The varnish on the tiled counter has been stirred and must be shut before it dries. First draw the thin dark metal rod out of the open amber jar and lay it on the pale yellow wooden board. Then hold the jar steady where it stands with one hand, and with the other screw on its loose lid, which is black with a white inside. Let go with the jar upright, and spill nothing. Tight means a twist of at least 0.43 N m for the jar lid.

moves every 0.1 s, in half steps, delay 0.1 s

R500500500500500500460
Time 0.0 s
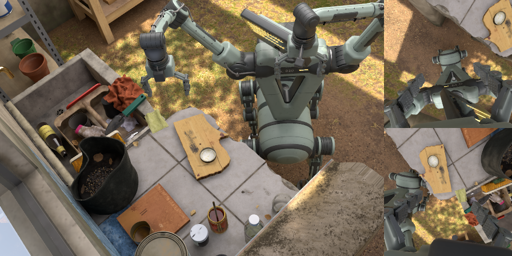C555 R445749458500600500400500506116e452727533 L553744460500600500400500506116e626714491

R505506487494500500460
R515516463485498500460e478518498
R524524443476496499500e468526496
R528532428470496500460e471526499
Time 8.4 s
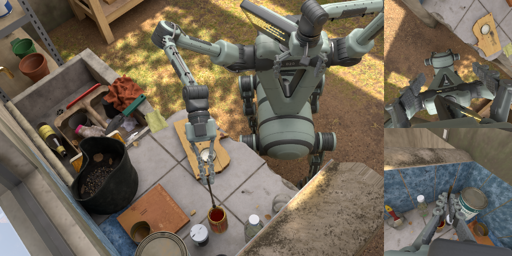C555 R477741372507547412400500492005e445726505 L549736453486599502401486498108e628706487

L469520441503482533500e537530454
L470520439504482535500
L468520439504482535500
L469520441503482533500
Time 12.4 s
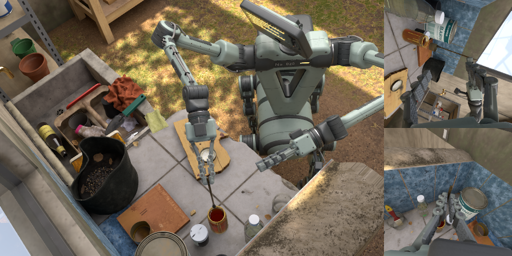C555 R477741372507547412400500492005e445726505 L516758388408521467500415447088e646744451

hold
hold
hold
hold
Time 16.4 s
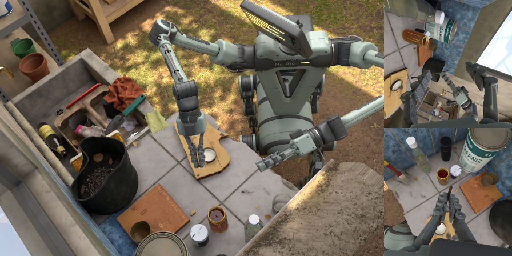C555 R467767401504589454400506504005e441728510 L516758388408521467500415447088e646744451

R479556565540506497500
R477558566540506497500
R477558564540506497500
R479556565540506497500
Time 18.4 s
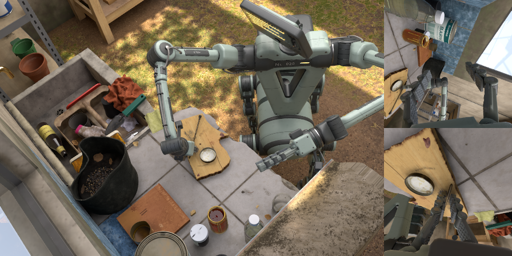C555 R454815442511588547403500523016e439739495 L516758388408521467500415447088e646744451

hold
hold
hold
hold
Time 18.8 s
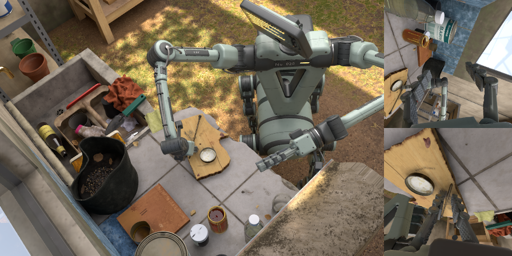C555 R454815442511588547403500523018e439739495 L516758388408521467500415447088e646744451

R502496499
R504478498500498500500
R507460497497494499540
R517458495491486499540
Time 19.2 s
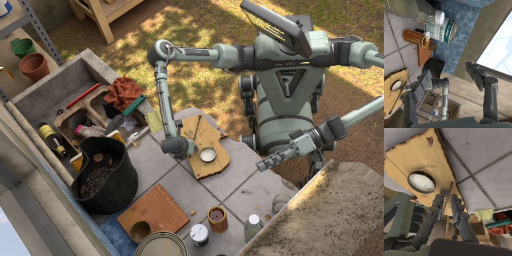C555 R454811442510588547402500522018e439738495 L516758388408521467500415447088e646744451

R527466491487480501540
R534478488486474502540
R538490487483470501540
R540494486482468499540
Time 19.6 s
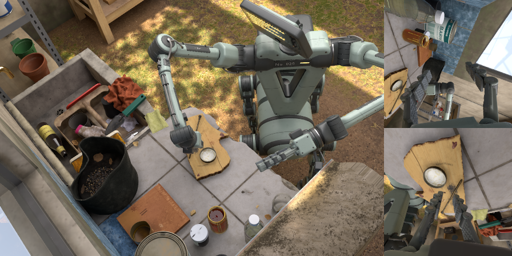C555 R459805440504591540400501508028e441734498 L516758388408521467500415447088e646744451

R540494486482468499540
R534496488485474500531
R526498489487480501500
R515498494493488499500
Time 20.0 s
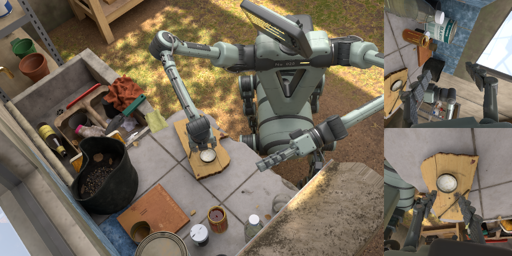C555 R468804437495596527401500483058e442732499 L516758388408521467500415447088e646744451

R506498498497496499500
hold
hold
hold
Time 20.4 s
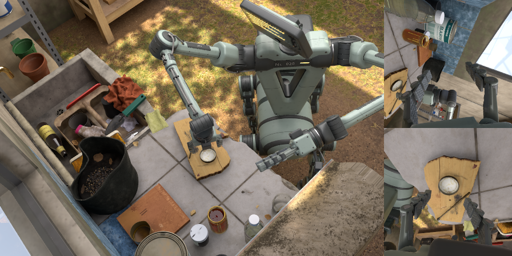C555 R470804436495597525402500480085e442732499 L516758388408521467500415447088e646744451

hold
R500518500
R500536500
R501544502
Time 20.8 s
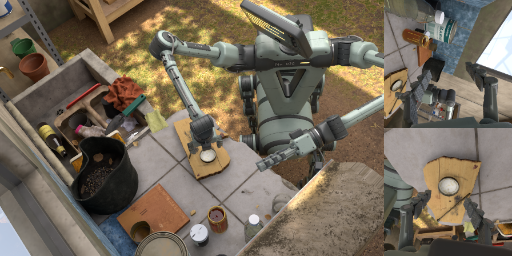C555 R470806436495597525402500480085e442732499 L516758388408521467500415447088e646744451

R503544501
R502534499
R500522500
R500510500
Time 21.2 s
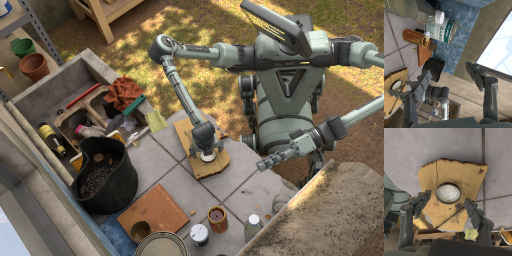C555 R470815436495597525402500480085e441735497 L516758388408521467500415447088e646744451

hold
R500500500
R500500500500500500465
hold
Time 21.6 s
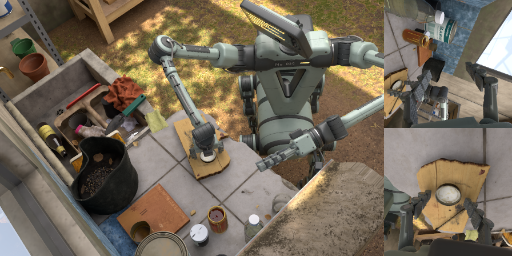C555 R470816436495597525402500480085e441735497 L516758388408521467500415447088e646744451

hold
hold
hold
hold
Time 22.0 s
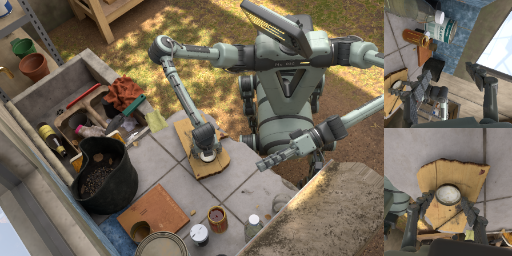C555 R470816436495597525402500480065e441735497 L516758388408521467500415447088e646744451

hold
hold
hold
hold
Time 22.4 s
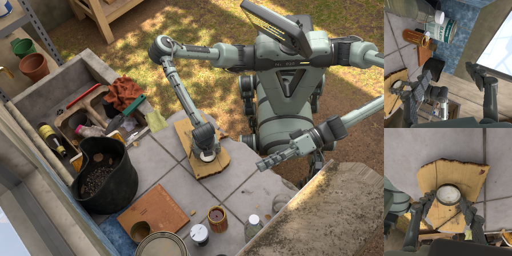C555 R470816436495597525402500480063e441735497 L516758388408521467500415447088e646744451

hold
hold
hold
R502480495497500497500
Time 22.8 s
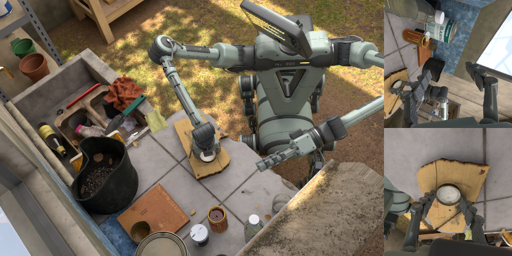C555 R470816436495597525402500480063e441735497 L516758388408521467500415447088e646744451

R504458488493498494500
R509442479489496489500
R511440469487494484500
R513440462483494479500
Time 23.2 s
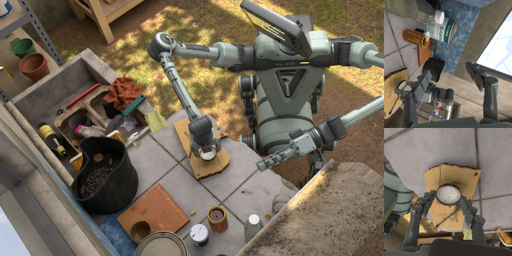C555 R471806433500598519403505478064e440734499 L516758388408521467500415447088e646744451

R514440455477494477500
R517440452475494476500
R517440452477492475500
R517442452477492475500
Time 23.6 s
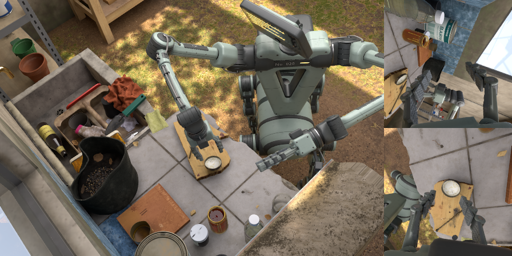C555 R474794424515599505405516472064e438736502 L516758388408521467500415447088e646744451

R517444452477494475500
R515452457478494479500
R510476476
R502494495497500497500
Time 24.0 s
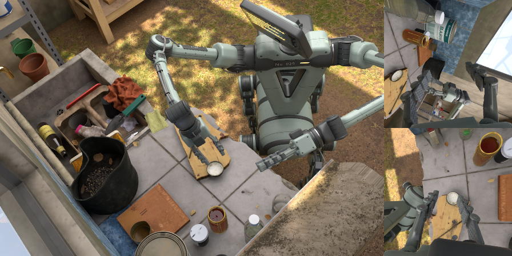C555 R478782413534594489411527463050e437738502 L516758388408521467500415447088e646744451

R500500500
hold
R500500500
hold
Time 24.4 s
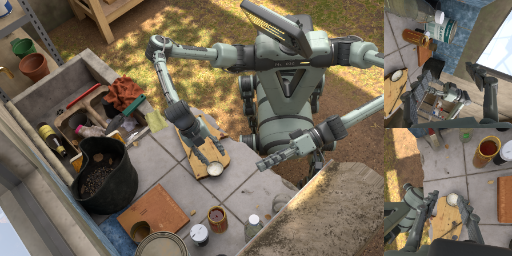C555 R478781413534593489411528463050e436738502 L516758388408521467500415447088e646744451

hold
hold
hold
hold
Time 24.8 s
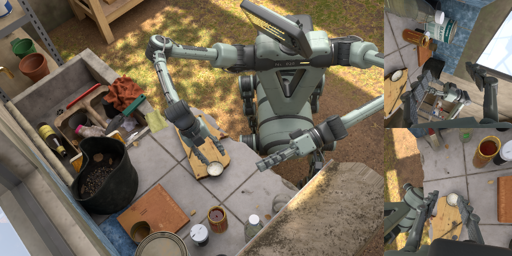C555 R478781413534593489411528463050e436738502 L516758388408521467500415447088e646744451

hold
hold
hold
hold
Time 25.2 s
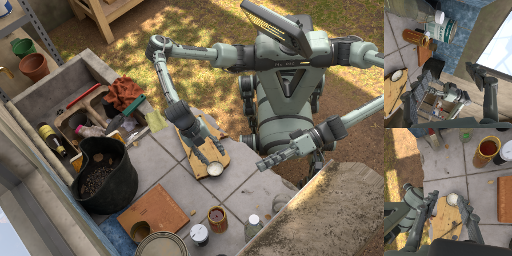C555 R478781413534593489411528463050e436738502 L516758388408521467500415447088e646744451

hold
hold
R499522507503498507535
R496544512505498517500
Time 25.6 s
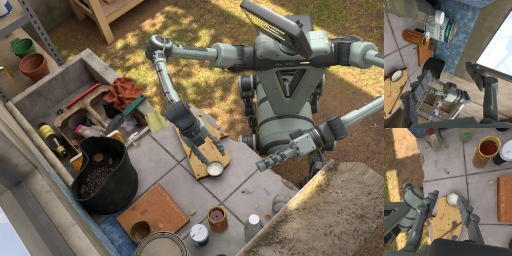C555 R478782413533594489411527463050e436738502 L516758388408521467500415447088e646744451

R496562517508498525500
R495570519510496528500
R496574521508496529500
R495574519507496527500
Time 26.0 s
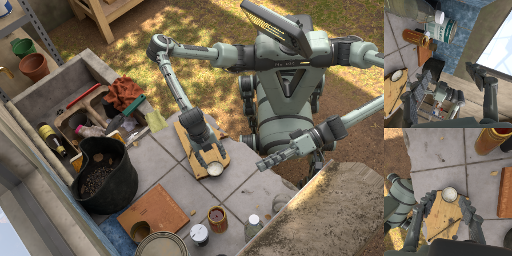C555 R477796417515599496408512462065e438737500 L516758388408521467500415447088e646744451

R496570517507496521500
R498562510506498515500
R498552505503500507500
R499540503
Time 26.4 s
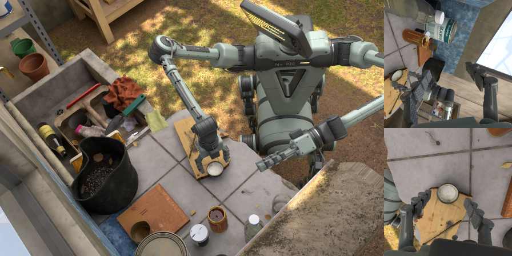C555 R476811420500600500408500460085e440735497 L516758388408521467500415447088e646744451

R499528503
R500520500
hold
hold
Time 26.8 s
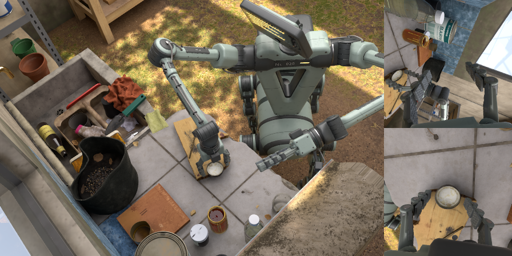C555 R476816421500600500408500460085e440737496 L516758388408521467500415447088e646744451

R500500500500500500465
R500500500
hold
hold
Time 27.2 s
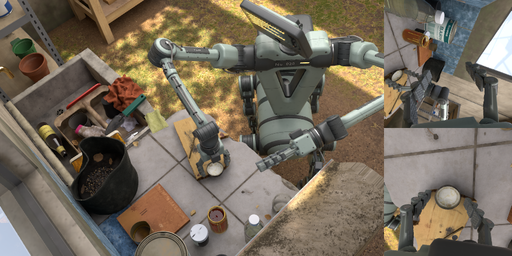C555 R476816421500600500408500460085e440737495 L516758388408521467500415447088e646744451

hold
hold
hold
hold
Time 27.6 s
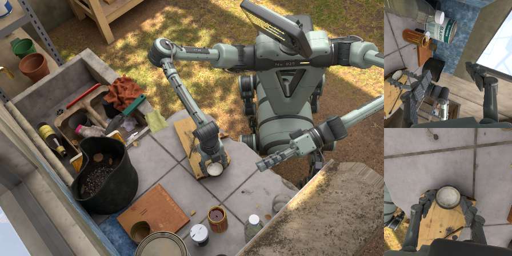C555 R476816421500600500408500460063e440737495 L516758388408521467500415447088e646744451

hold
hold
hold
hold
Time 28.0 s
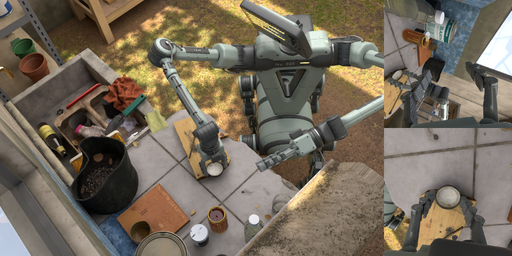C555 R476816421500600500408500460063e440737495 L516758388408521467500415447088e646744451

hold
R502478495497500497500
R504454490492498492500
R506438482490498487500
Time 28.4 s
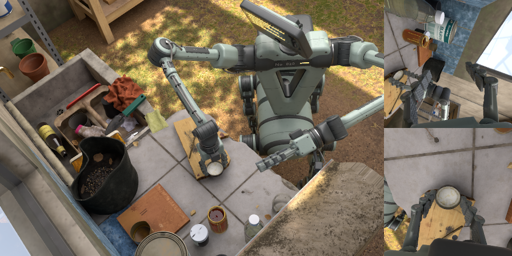C555 R477813420502600498408501460063e440737496 L516758388408521467500415447088e646744451

R508434477485498480500
R509432470481498475500
R511432465478498472500
R513434462477498471500
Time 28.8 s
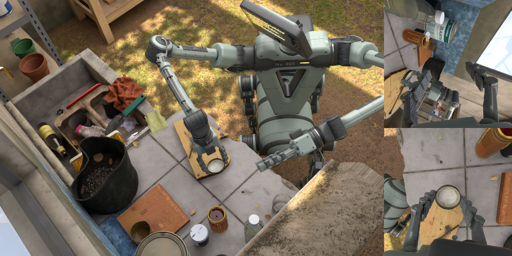C555 R478799414518597487410511457063e436738501 L516758388408521467500415447088e646744451

R513434464476498469500
R513436462476498469500
R513438462477498471500
R516444461477496471500
